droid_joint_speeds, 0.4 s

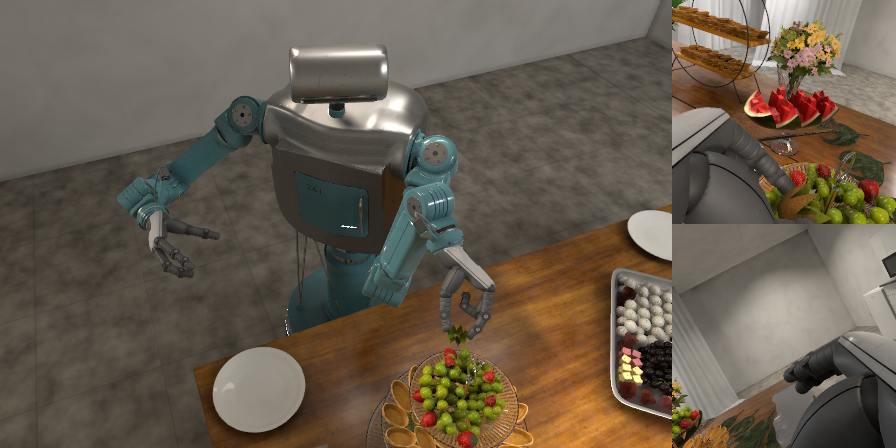R joints 48 42 -15 114 -85 46 -136, 537 -119 300, -10 97 -22, 96 15 22, 96, tips 15 -12 123, 21 106 124, 4 106 125. L joints 68 -5 13 128 -48 -113 54, 540 396 327, 77 3 -63, 6 -100 3, 13, tips 15 -27 124, 15 -65 125, 7 -44 64. Torso joints 187. Camera 1093 399 1077, -66 -27 -70, -38 92 0

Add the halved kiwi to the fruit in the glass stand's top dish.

[0.00, 0.00, 0.00, 0.00, 0.00, 0.00, 0.00, 0.00, 0.000, 0.000, 0.000, 0.000, 0.000, 0.000, 0.000, 0.000, 0.000, -0.12, 0.17, -0.22, -0.16, -0.11, -0.06, 0.66, 1.00, -0.004, 0.000, 0.000, 0.000, 0.000, 0.000, 0.000, 0.000, 0.000, 0.001]
